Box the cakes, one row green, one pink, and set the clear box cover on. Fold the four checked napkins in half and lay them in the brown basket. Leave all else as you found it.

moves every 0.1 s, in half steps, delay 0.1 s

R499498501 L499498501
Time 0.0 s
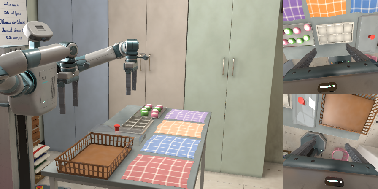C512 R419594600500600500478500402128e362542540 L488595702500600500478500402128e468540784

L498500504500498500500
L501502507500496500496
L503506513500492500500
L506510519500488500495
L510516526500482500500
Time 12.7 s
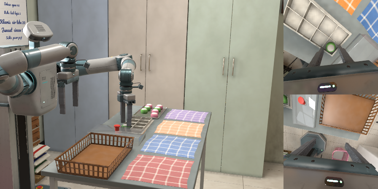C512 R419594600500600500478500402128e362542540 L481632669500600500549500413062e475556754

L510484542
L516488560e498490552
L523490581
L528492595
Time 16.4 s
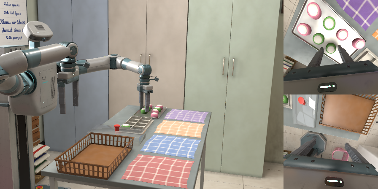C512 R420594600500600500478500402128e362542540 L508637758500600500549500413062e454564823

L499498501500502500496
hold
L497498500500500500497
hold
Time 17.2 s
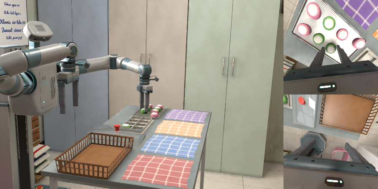C512 R420594600500600500478500402128e362542540 L508637758500600500548500412049e454564823

L499498501500500500497
hold
L499498501500500500497
hold
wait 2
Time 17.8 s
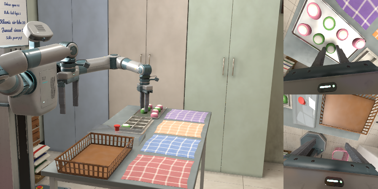C512 R420594600500600500478500402128e362542540 L508637758500600500548500412045e454564823

hold
L499490499
L499480499
L499466499
L497456500
L497454500
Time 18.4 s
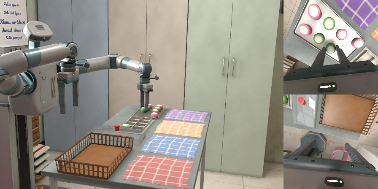C512 R420594600500600500478500402128e362542540 L508634758500600500548500412045e454563823

L497458500
L496470493
L494478484
L488486468e512486481
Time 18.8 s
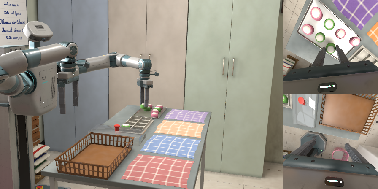C512 R419594600500600500478500402128e362542540 L508628757500600500548500412045e453560823

L483488454
L478490436
L475492423
L473492412
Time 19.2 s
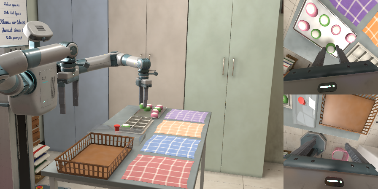C512 R419594600500600500478500402128e362542540 L506626750500600500548500412045e456558820

L470494406
L469494402e536488436
L466496402e537486430
L468496403
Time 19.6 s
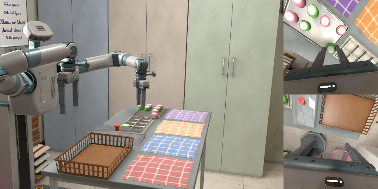C512 R420594600500600500478500402128e362542540 L502626735500600500548500412045e461557811

L469496407
L469498410
L470500412
L470500409499498499500
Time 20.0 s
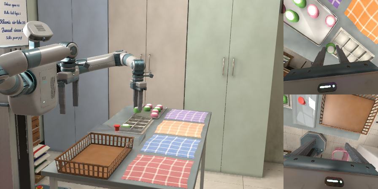C512 R419594600500600500478500402128e362542540 L497625720500600500548500412045e466555801

L469500405
L468502400e527492412
L466502402
L469504405
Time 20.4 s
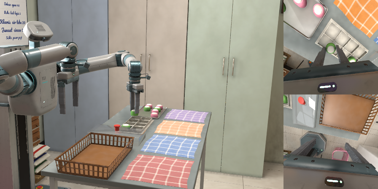C512 R419594600500600500478500402128e362542540 L492626705500600500549500413045e470554789

L470504412
L474506419
L476504431
L482506446
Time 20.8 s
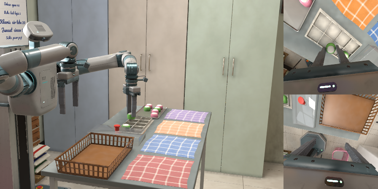C512 R419594600500600500478500402128e362542540 L488627691500600500549500413045e473553776

L487506464
L493510480
L495516491
L496524498
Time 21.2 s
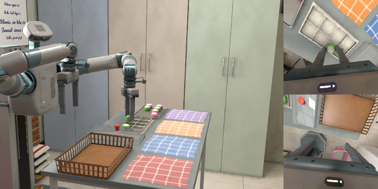C512 R419594600500600500478500402128e362542540 L486628684500600500549500413045e474554769

L497530503
L497532503
L500532503
L500526503e502510496
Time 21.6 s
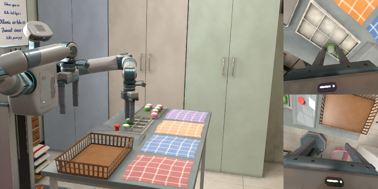C512 R419594600500600500478500402128e362542540 L486633684500600500549500413045e475557768

L499520501e502508493
L499512501
hold
hold
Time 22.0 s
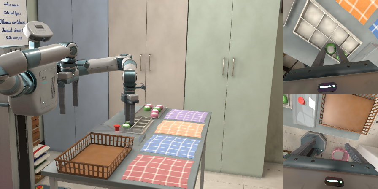C512 R419594600500600500478500402128e362542540 L486637684500600500549500413045e475558768

hold
hold
L499500501500500500517
hold
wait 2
